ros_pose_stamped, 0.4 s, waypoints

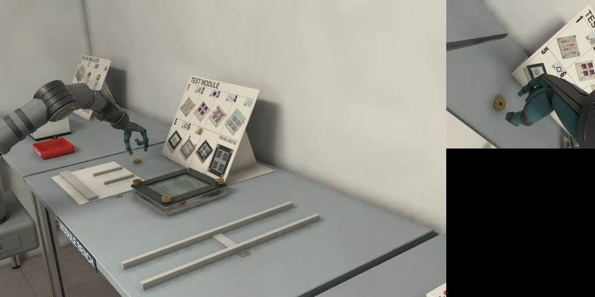R 595 217 51, 0 -1 -100, 100 -1 0, 26, tips 13 13 104, 13 66 105, 5 37 62. Base. Camera -25 -1369 565, 49 82 -30, 84 -54 -8
pose: {position: {x: 0.5955, y: 0.2171, z: 0.0511}, orientation: {x: 0.712, y: 0.703, z: -0.002, w: 0.002}}
gripper: {position: 0.0258}
thumb: {thumb_x: 0.0130, thumb_y: 0.0127, thumb_z: 0.1040}
index: {index_x: 0.0131, index_y: 0.0657, index_z: 0.1050}
middle: {middle_x: 0.0050, middle_y: 0.0365, middle_z: 0.0623}
base: {forward: 0.0000, left: 0.0000, turn_left: 0.000}

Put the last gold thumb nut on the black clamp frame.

pose: {position: {x: 0.5917, y: 0.2330, z: 0.0144}, orientation: {x: 0.707, y: 0.707, z: 0.000, w: -0.001}}
gripper: {position: 0.0253}
thumb: {thumb_x: 0.0127, thumb_y: 0.0122, thumb_z: 0.1037}
index: {index_x: 0.0131, index_y: 0.0661, index_z: 0.1049}
middle: {middle_x: 0.0050, middle_y: 0.0366, middle_z: 0.0624}
base: {forward: 0.0001, left: -0.0001, turn_left: 0.000}
